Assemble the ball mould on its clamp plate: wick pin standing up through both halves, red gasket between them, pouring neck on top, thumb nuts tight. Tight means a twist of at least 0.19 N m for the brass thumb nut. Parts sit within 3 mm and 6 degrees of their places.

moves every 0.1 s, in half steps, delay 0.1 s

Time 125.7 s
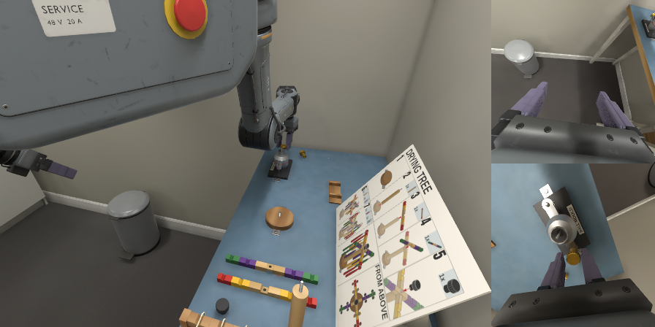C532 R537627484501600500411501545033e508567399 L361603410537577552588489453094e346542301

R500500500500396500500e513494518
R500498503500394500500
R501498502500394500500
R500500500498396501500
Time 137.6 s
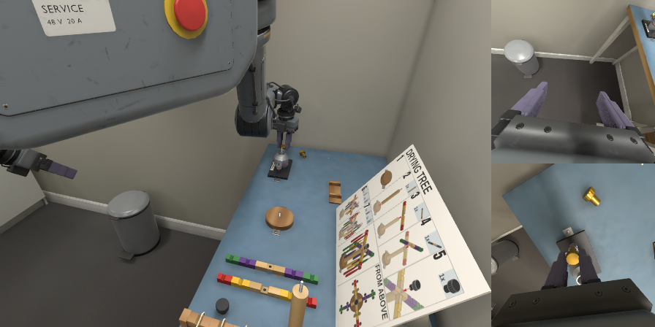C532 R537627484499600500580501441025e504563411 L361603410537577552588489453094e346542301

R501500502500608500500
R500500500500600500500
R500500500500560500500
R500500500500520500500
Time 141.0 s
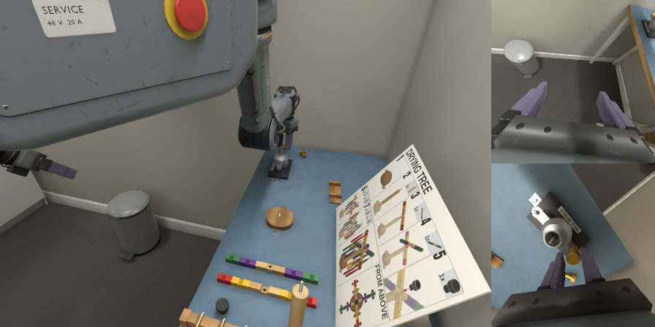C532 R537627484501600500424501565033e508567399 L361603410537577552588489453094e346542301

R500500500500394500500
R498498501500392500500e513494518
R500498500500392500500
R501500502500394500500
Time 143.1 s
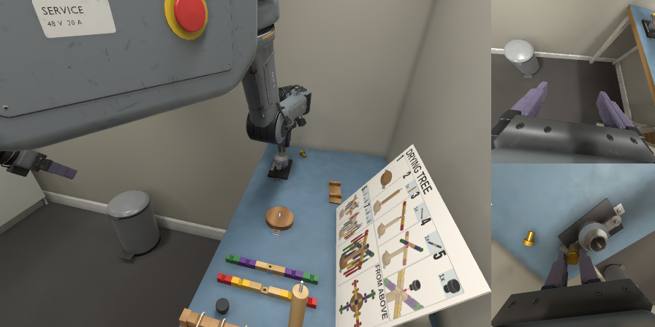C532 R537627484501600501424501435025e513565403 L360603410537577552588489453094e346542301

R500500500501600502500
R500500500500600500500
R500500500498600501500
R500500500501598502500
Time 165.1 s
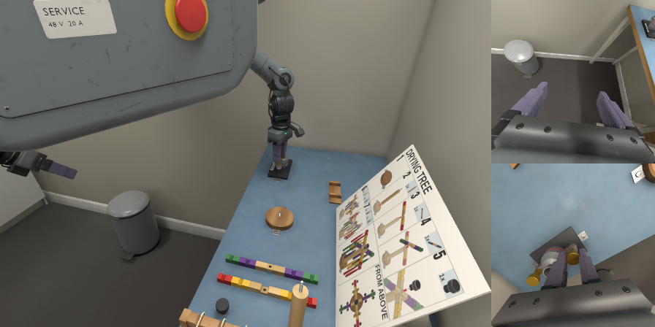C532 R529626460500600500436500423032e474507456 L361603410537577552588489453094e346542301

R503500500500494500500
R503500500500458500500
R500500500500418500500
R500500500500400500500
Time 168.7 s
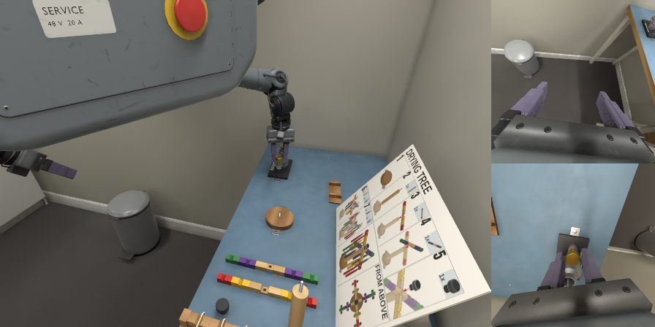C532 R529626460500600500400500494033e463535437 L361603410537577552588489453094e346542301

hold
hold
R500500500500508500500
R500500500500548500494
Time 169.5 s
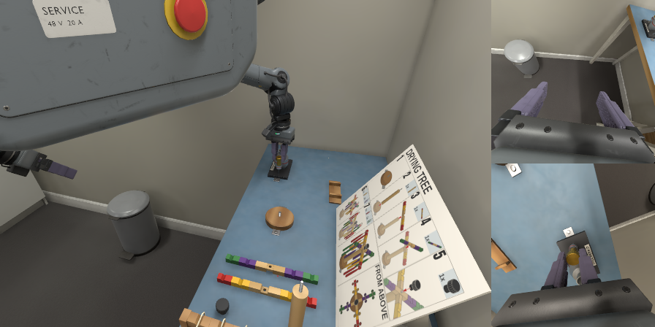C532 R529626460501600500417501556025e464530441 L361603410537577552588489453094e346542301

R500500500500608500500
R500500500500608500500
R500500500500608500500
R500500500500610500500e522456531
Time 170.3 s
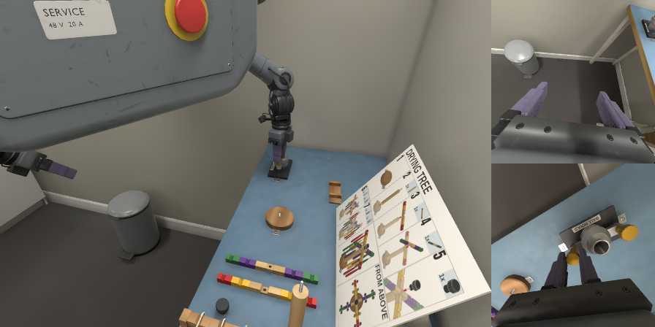C532 R529627460500600499564501577025e471512454 L361603410537577552588489453094e346542301

R499500498500608500500e499502498
R499500498500608500500e500500500
R499500498500608500500e501498502
R499500498500608500500e499502498
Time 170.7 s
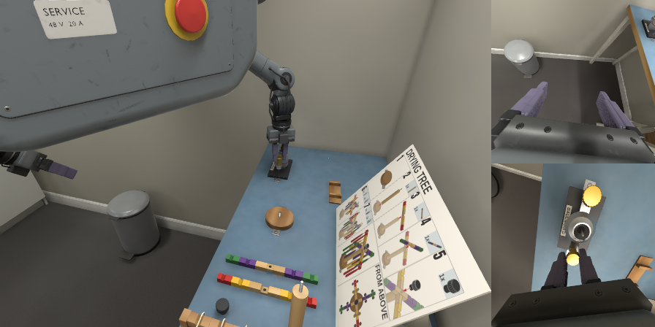C532 R529627460499600500600501504025e472511454 L361603410537577552588489453094e346542301

R499500498499608498500e495502497
R499500498499608498500e500498500
R499500498500610500500e501498502
R499500498500610500500e499502498
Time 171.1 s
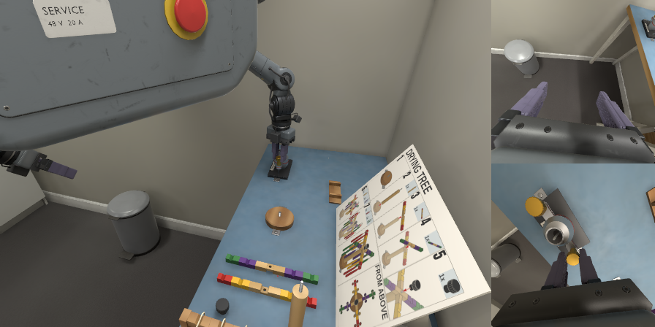C532 R530627460500600500571500429025e472511454 L361603410537577552588489453094e346542301

R497500500500608500500e496502498
R497500500500608500500e500498500
R497500500498608501500e500500500
R497500500498608501500e499502498
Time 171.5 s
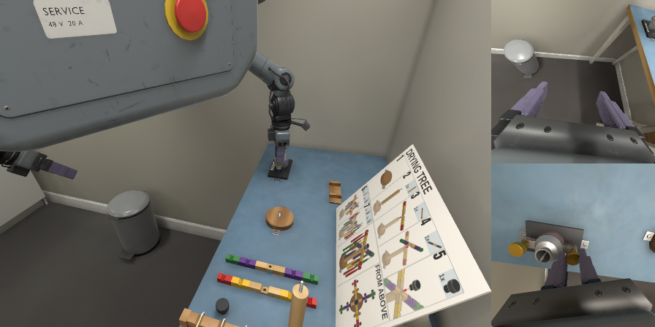C532 R530627460500600501495501400025e471511454 L361603410537577552588489453094e346542301

R497500500500608500500
R497500500500608500500e521468518
R497500500500602500500
R497500500500562500500
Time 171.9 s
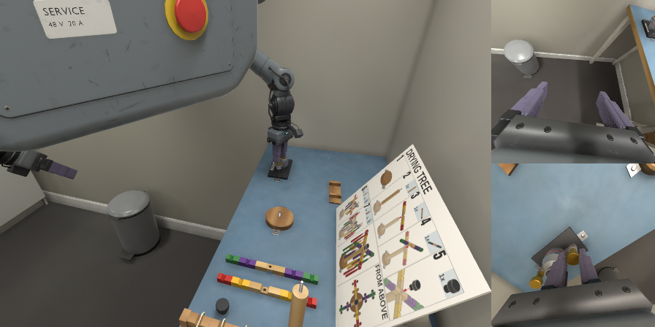C532 R530627460501600500423501436025e474508456 L361603410537577552588489453094e346542301

R498500501500522500500
hold
hold
R498500501501500502510
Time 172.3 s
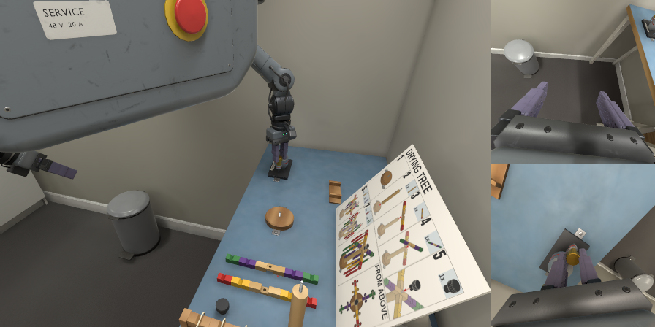C532 R530627460501600500413501451025e476505457 L361603410537577552588489453094e346542301

R498500501501500502508
hold
hold
R502500499500492500500
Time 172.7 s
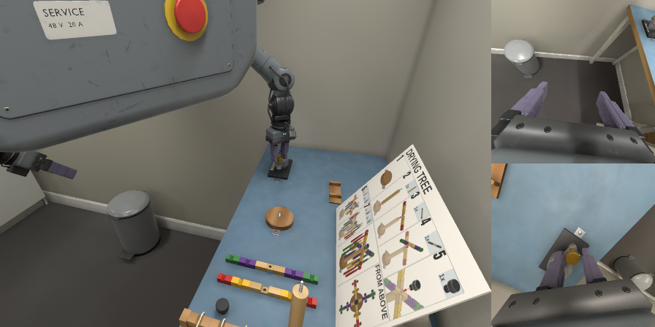C532 R529627460500600501413500451035e476504458 L360603410537577552588489453094e346542301

R502500499500454500500
R500500500500412500500
R499500498500396500500
R500500500500394500500
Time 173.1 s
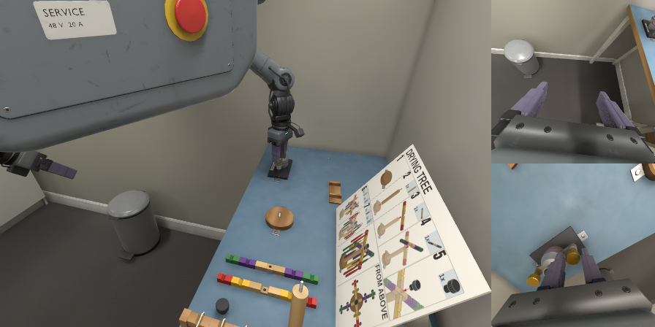C532 R529627460500600501443500418033e473508456 L361603410537577552588489453094e346542301

R500500500500392500500
R500500500500392500500
R500502500500392500500e481548469
R500502500500392500500
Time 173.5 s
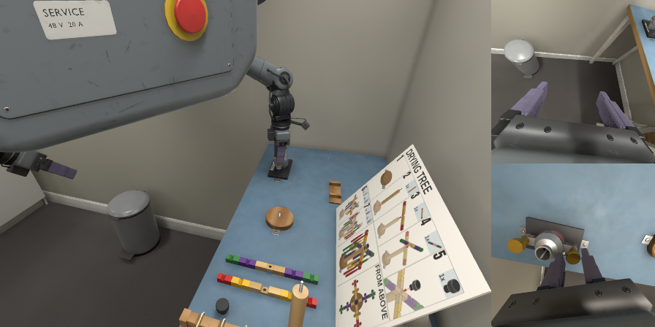C532 R529627460500600500522500402033e468517450 L361603410537577552588489453094e346542301

R500500497500394500500
R502500499501394502500
R501500502501392502500
R500500500500392500500
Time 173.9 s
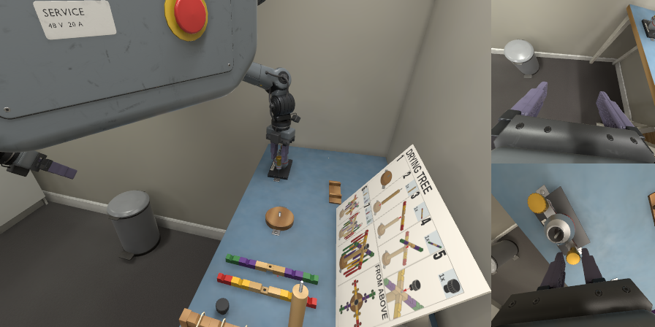C532 R529627460499600500586501450033e465527444 L361603410537577552588489453094e346542301

R500500500500392500500e498524480
R500500500500392500500e502508493
R501500502500392500500e501498502
R500500500500394500500e501498504
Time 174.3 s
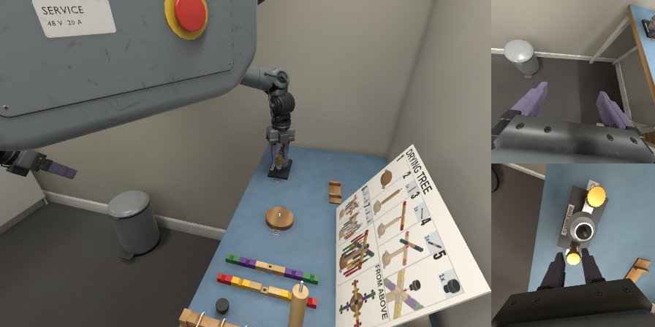C532 R529627460500600499595500530033e464532439 L361603410537577552588489453094e346542301

R500500500498394501500e502504499
R500500500498392501500e502502499
R500500500501392502500e500502497
R500500500501392502500e499502498
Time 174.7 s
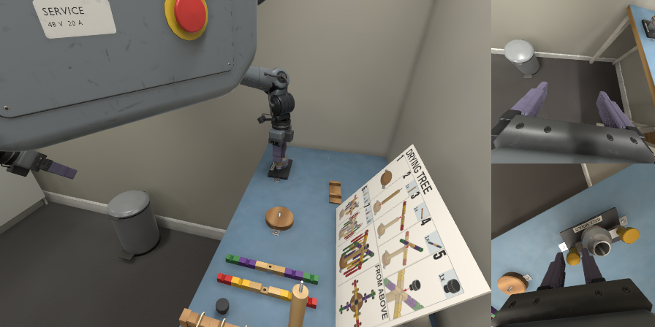C532 R529627460500600499543501590033e464532439 L360603410537577552588489453094e346542301

R500500497500392500500e497500500
R500500500500392500500e499504496
R500500500500394500500e499500498
R500500500500392500500e500502497
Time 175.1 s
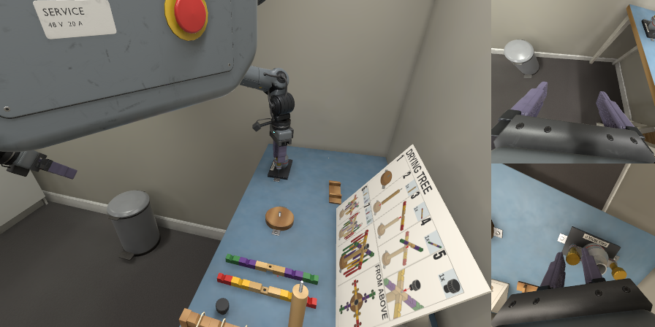C532 R529627460500600499462501593033e464533439 L360603410537577552588489453094e346542301

R500500500500392500500e500502497
R500500500500392500500e500500500
R500500500500392500500e500506497
R500500500500400500500
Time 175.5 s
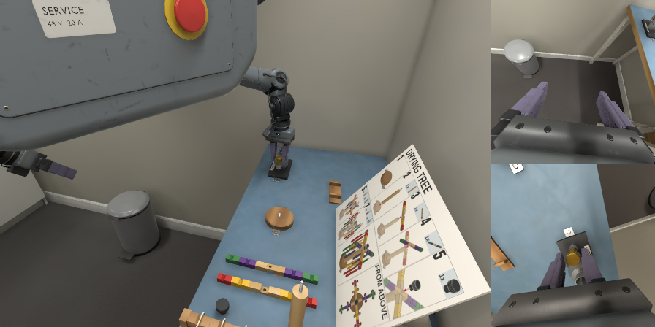C532 R529627460501600500406501535033e463533438 L361603410537577552588489453094e346542301

R500500500498438501500
hold
hold
R500500500500500500488
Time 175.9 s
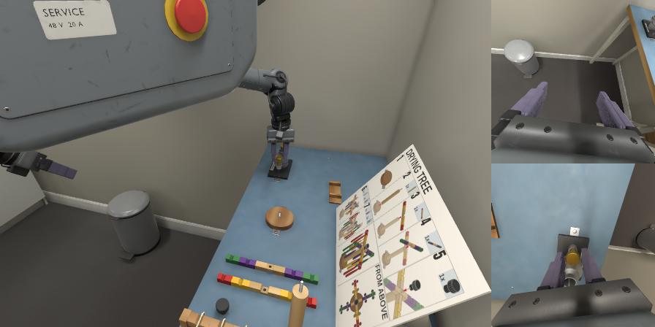C532 R529627460500600499400500498033e464536436 L361603410537577552588489453094e346542301

hold
hold
hold
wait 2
R500500500500508500494
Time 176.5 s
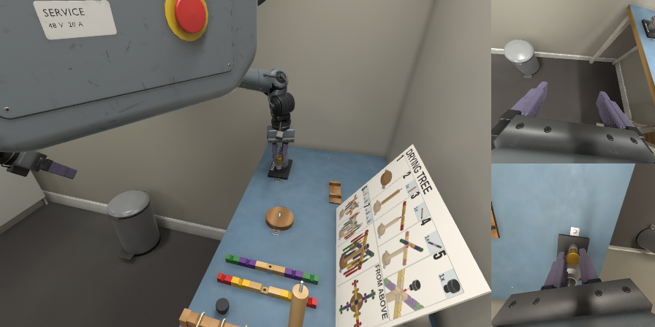C532 R529627460500600499400500498025e464536436 L361603410537577552588489453094e346542301

R500500500500546500500
R500500500502588499500e498466525
R500500500502606499500
R500500500500608500500
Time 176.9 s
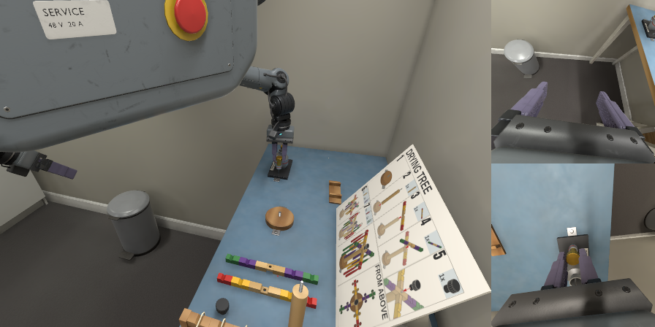C532 R529627460500600500405500532025e463532439 L361603410537577552588489453094e346542301

R500500500500608500500
R500500500500608500500
R500500500500608500500e515456532
R500500500500608500500
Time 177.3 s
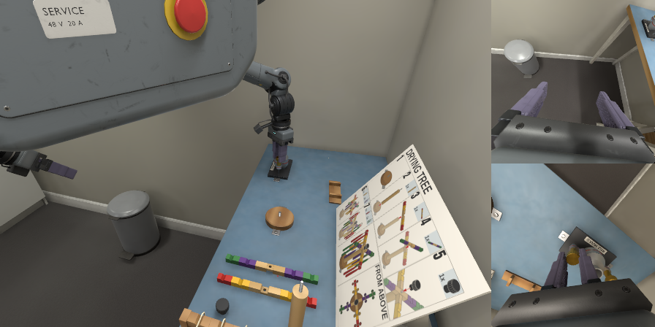C532 R529627460500600499460501592025e465525445 L361603410537577552588489453094e346542301

R500500500500608500500
R500500500500608500500
R499500498500608500500
R499500498500608500500e516472518
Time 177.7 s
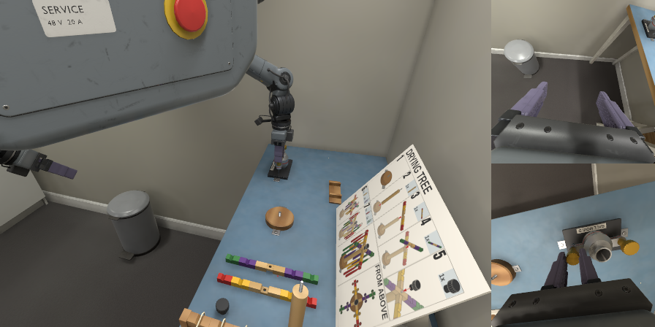C532 R529627460500600499541501591025e469515451 L361603410537577552588489453094e346542301

R499500498500608500500e507490508
R499500498500608500500e503496503
R499500498500610500500e501496502
R499500498500610500500e499500498
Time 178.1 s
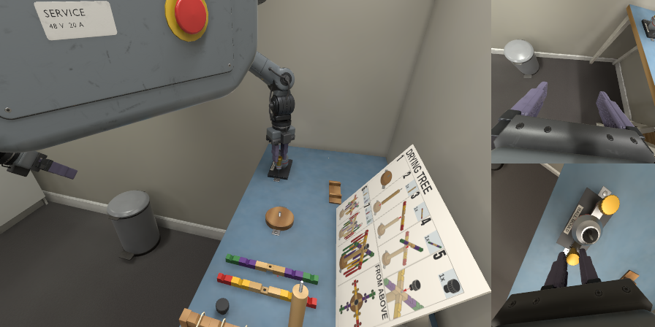C532 R529627460499600500595501532025e472512454 L361603410537577552588489453094e346542301

R499500498499608498500e497504497
R499500498499608498500e500500500
R499500498500608500500e501498502
R499500498500608500500e499502498
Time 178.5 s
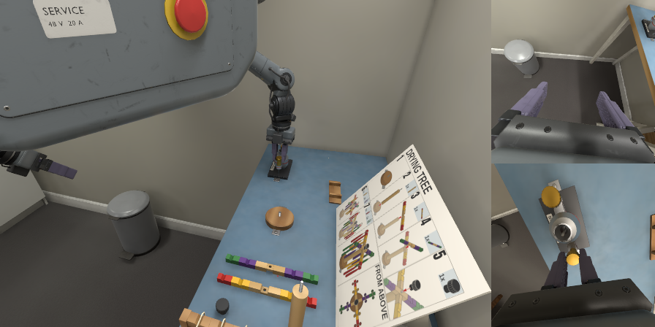C532 R530627460499600500587500451025e472511454 L361603410537577552588489453094e346542301

R499500498500608500500e496502498
R497500500500608500500e500498500
R497500500498608501500e500498500
R497500500498610501500e499502498
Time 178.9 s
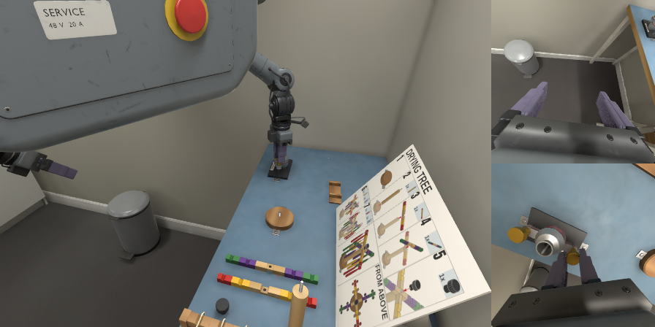C532 R530627460500600501523501403025e472511454 L361603410537577552588489453094e346542301

R497500500500610500500
R497500500500608500500e521468518
R497500500500608500500
R498500501500600500500
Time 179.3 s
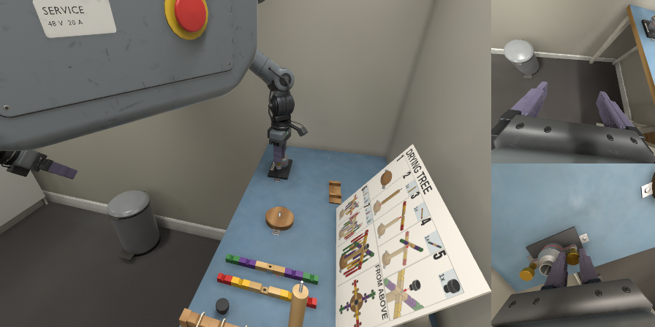C532 R530627460500600500443501418025e474508456 L361603410537577552588489453094e346542301

R497500500498562501500
hold
R498500501501504502500
hold
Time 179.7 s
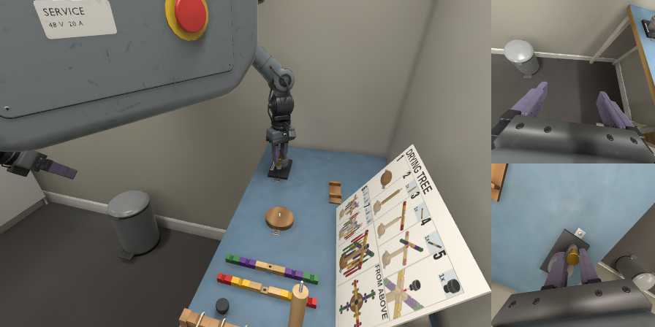C532 R530627460501600500411500454025e478502459 L361603410537577552588489453094e346542301

hold
R498500501500498500510
R498500501500498500508
hold
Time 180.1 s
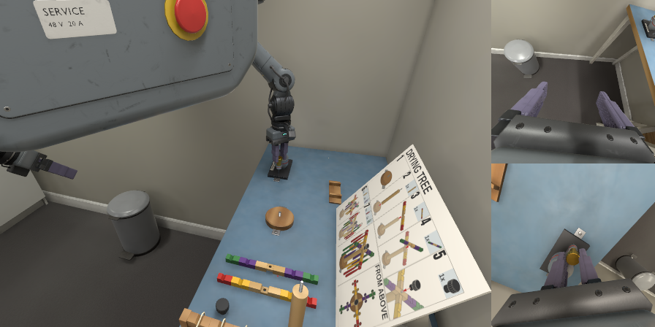C532 R530627460501600500411500454025e478502459 L361603410537577552588489453094e346542301

hold
hold
hold
R502500499500494500500
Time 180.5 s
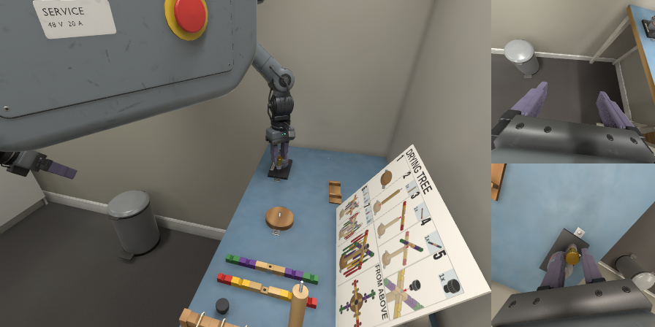C532 R529627460500600500411500454033e478502459 L360603410537577552588489453094e346542301

R502500499500454500500
R502500499500412500500
R499500498500396500500
R500500500500394500500
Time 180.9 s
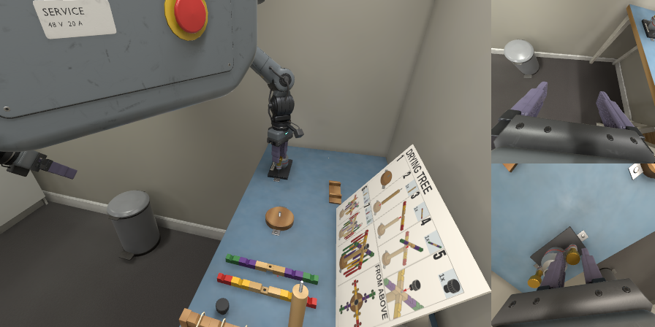C532 R529627460500600500440500420033e475506457 L361603410537577552588489453094e346542301

R500500500500392500500e471546473
R500500500498392501500
R499502498498394501500
R500500500501392502500
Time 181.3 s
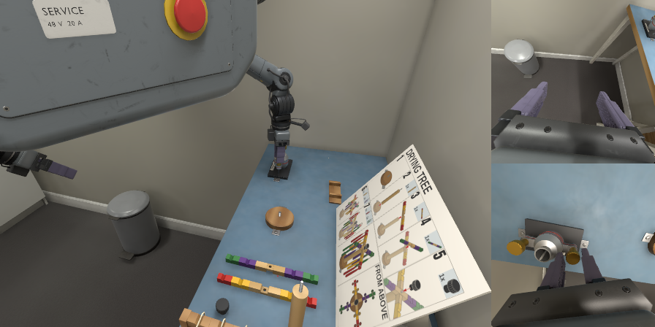C532 R529627460500600500518500402033e469516451 L360603410537577552588489453094e346542301

R500500500501392502500
R500500500500394500500
R502500499500392500500
R502500499501392502500
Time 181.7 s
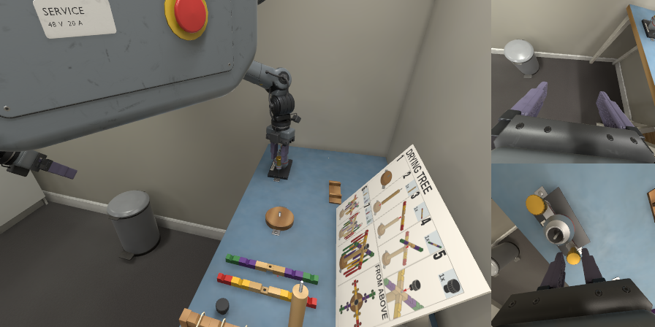C532 R529627460500600500585500447033e465525445 L361603410537577552588489453094e346542301

R500502500501392502500
R500502500500392500500e498526480
R500500500500394500500e499510493
R501498502501394502500e501500502
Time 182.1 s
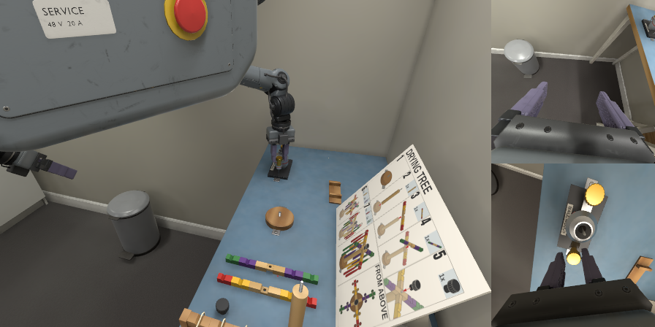C532 R529627460500600499596501527033e464532439 L360603410537577552588489453094e346542301

R500500500500392500500e501498502
R500500500500392500500e500504497
R500500500498392501500e502502499
R502500499500392500500e500502497
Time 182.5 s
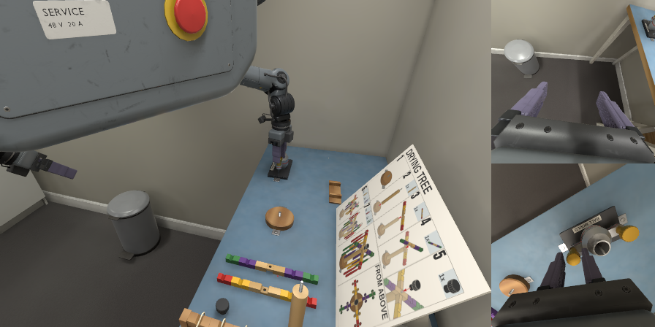C532 R529627460500600499546501589033e464533439 L360603410537577552588489453094e346542301

R500500500501392502500e499502498
R499500498500392500500e500500500
R500500500500392500500e499504496
R500500500500392500500e499502498
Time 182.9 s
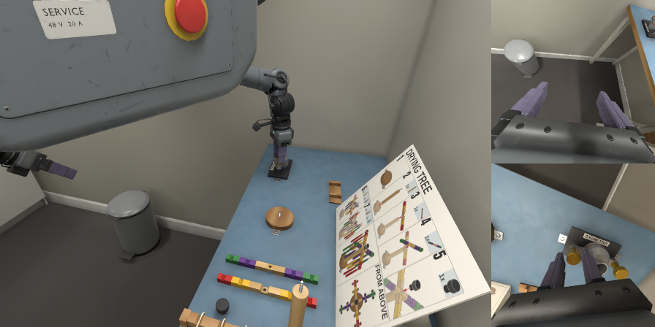C532 R529627460500600500465501594033e464533439 L361603410537577552588489453094e346542301

R500500500500392500500e500502497
R500500503500394500500e502502499
R500500500498392501500e500500500
R500500500500400500500e502502499
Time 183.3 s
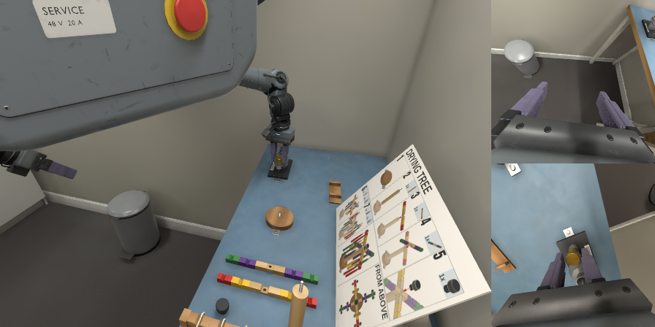C532 R529627460500600500408501538033e463533438 L360603410537577552588489453094e346542301

R501500502500438500500
hold
hold
R500500500500500500488
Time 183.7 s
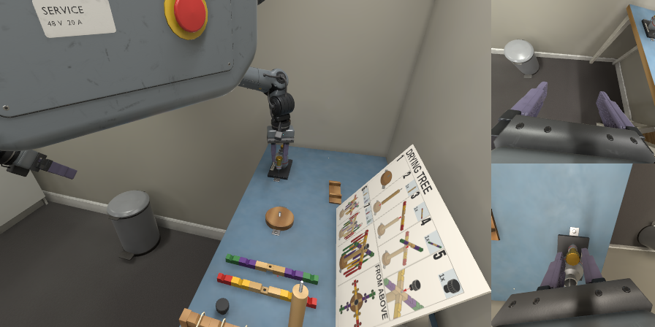C532 R529627460500600500400500501033e463534438 L361603410537577552588489453094e346542301

hold
hold
hold
hold
hold
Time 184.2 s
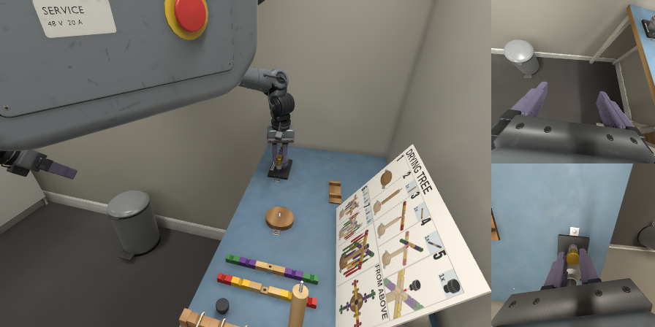C532 R529627460500600500400500501025e464534437 L361603410537577552588489453094e346542301

R499500498500508500494
R500500500500546500500
R500500500500588500500
R499500498500606500500e504460531
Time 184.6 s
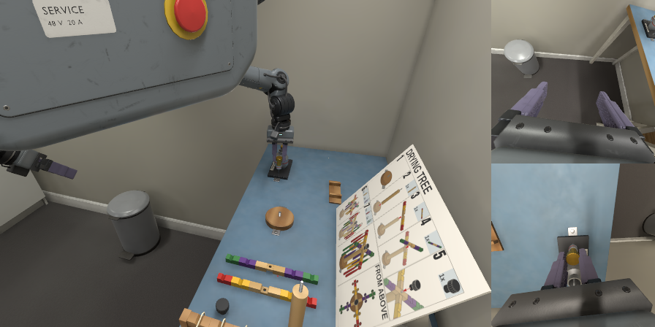C532 R529627460500600500403500525025e464533439 L360603410537577552588489453094e346542301

R499500498500608500500
R499500498500608500500
R499500498500608500500
R499500498500608500500e515456532
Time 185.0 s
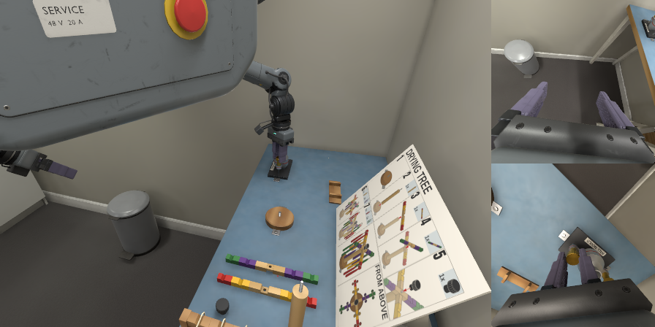C532 R529627460500600499453501588025e465525445 L361603410537577552588489453094e346542301

R499500498500608500500
R499498498500608500500
R499498498500608500500
R499498498500608500500e519472518
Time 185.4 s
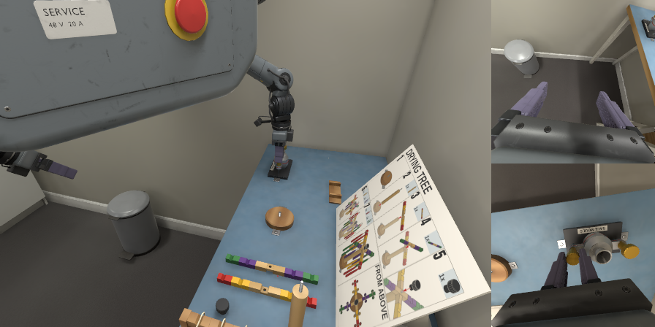C532 R529627460500600499534501594025e469516451 L361603410537577552588489453094e346542301

R499498498500608500500e508490506
R499498498500608500500e503494503
R499498498500608500500e501498502
R499498498500608500500e499502498
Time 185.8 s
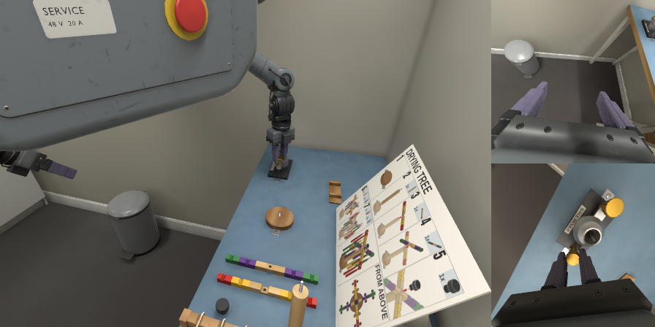C532 R529627460500600500592501538025e472512454 L361603410537577552588489453094e346542301

R499498498500608500500e499502498
R499498498500608500500e500498500
R499498498500610500500e500500500
R499498498498610501500e499502498
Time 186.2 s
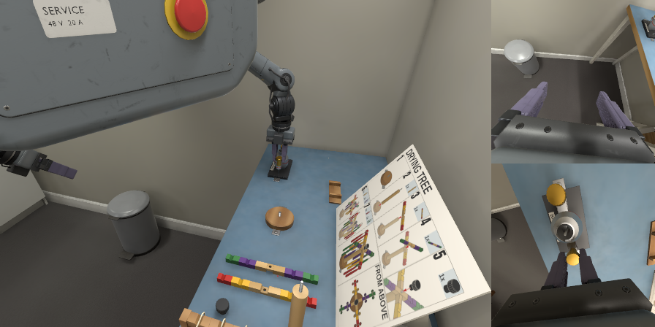C532 R529627460499600500591501458025e472512454 L361603410537577552588489453094e346542301

R499500498498608501500e496502498
R497498500500608500500e497498500
R499498498499608498500e498496501
R499498498498608501500e500500500
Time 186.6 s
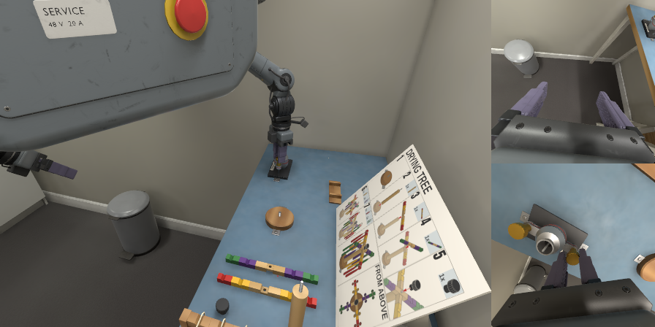C532 R529627460500600501529501404025e471512454 L361603410537577552588489453094e346542301

R499500498498608501500e499502498
R500500500500608500500e504492505
R500500500500608500500
R500500500500610500500
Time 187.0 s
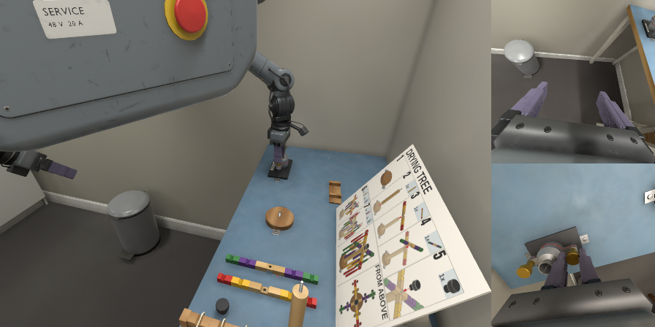C532 R529627460500600501449500414025e472511454 L361603410537577552588489453094e346542301

R499498498500602500500
R499498498500562500500
hold
hold
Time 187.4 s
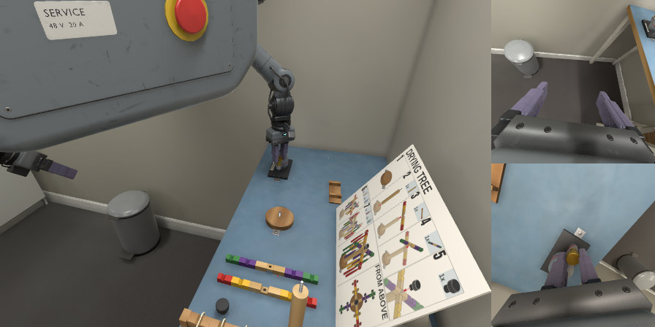C532 R529627460501600500410501457025e478503458 L361603410537577552588489453094e346542301

R499498498498500501500
hold
R499498498500500500500
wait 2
R499498498500500500510
R500498500500498500508
hold
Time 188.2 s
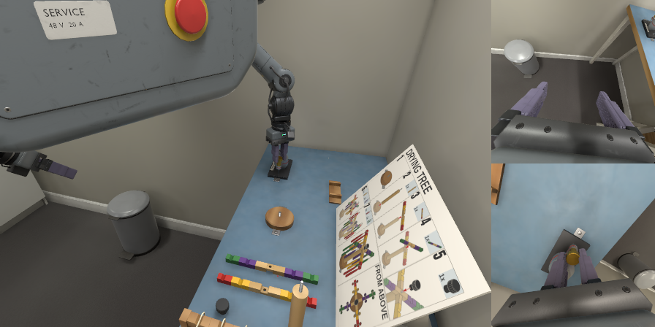C532 R529627460500600500409501458025e478503458 L361603410537577552588489453094e346542301

hold
hold
R498500501500500500500
R500500500500494500500
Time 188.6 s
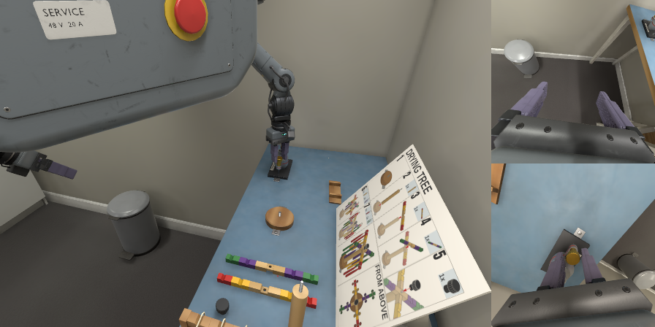C532 R529627460500600500410500457033e478503458 L360603410537577552588489453094e346542301

R500500500500454500500e481526487
R500500500500414500500
R497502500500396500500
R500500500500394500500
